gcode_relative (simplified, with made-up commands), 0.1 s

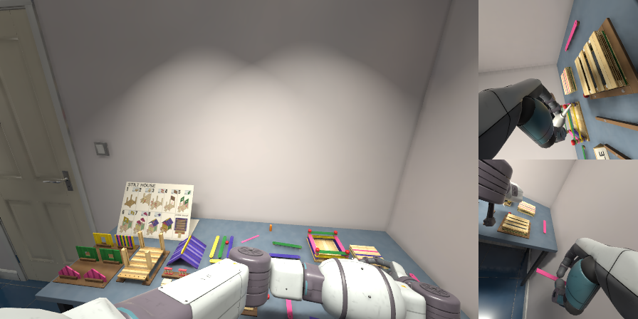R 687 -327 160, 0 0 -100, 99 13 0, 0, tips 24 45 133, 27 70 136, 9 54 86. L 866 72 123, 22 84 -49, -97 25 -1, 21, tips 21 -35 153, 30 -76 155, 6 -77 154. Base. Camera 172 61 713, 71 64 -30, 67 -74 0

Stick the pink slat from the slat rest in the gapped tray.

T1 G91 G1 X13.8 Y21.7 Z-6.2 A0.1 B0.2 C1.6 S0.0
T2 G91 G1 X2.3 Y27.9 Z0.1 A-6.5 B-1.6 C1.9 S5.7
